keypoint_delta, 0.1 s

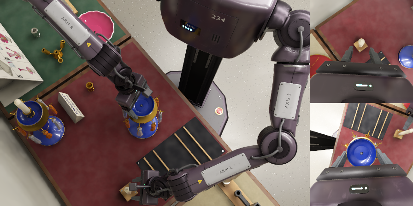R -30 1128 386, 31 94 -16, -46 0 -89, 89. L -49 1259 110, -50 87 2, 4 0 100, 50. Base. Camera 1387, 1 95 33, 100 -2 0

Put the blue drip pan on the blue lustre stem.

R500507500495500492504500509 L500500500
